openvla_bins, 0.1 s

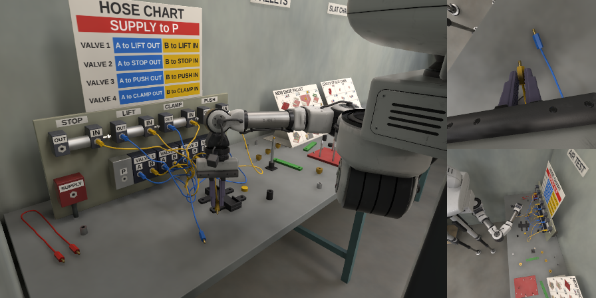R -18 146 787, 0 99 15, -99 2 -13, 12. Base. Camera 504, 2 -93 -36

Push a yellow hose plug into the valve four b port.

129 116 127 122 150 137 0 128 128 128
